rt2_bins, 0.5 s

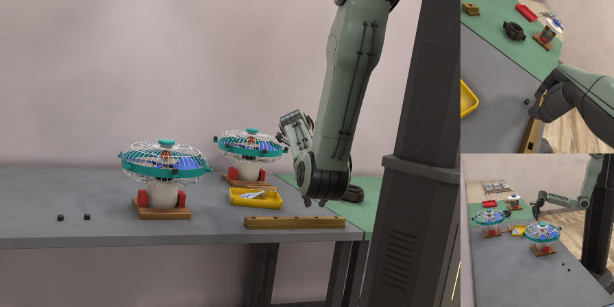R 329 -400 66, 0 1 -100, -48 -88 -1, 14, tips 19 33 149, 20 80 150, 8 52 89, -13 48 79. Base. Camera -369 885 466, 62 -76 -20, -75 -65 12

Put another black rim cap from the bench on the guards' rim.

0 121 123 117 128 128 115 225 128 128 128 128 128 128 128 128 128 128 128 128 128 128 128
